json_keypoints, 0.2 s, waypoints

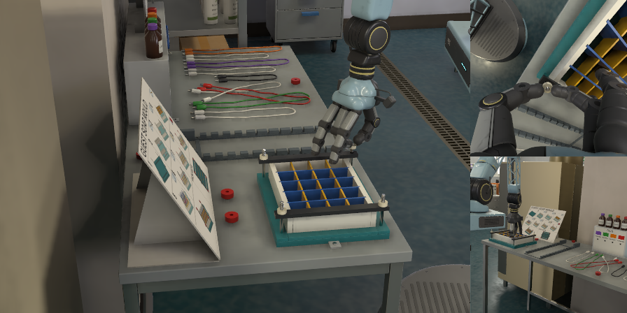R 438 221 977, 7 7 -100, 71 70 10, 12, tips 0 -20 158, 30 95 176, 0 14 160, -30 95 176. Base. Camera 571 1829 1736, 9 -89 -44, -100 -9 -2
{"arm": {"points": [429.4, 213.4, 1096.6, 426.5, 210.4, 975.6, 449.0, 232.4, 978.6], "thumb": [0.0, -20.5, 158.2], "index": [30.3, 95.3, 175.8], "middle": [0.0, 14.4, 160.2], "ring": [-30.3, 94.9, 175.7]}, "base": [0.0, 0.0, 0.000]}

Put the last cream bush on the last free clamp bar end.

{"arm": {"points": [429.4, 213.5, 1090.5, 430.7, 214.6, 970.1, 444.9, 228.5, 972.0], "thumb": [0.0, -13.9, 154.8], "index": [30.3, 94.9, 175.9], "middle": [0.0, 4.9, 155.2], "ring": [-30.3, 95.0, 175.6]}, "base": [-0.1, 0.0, 0.000]}
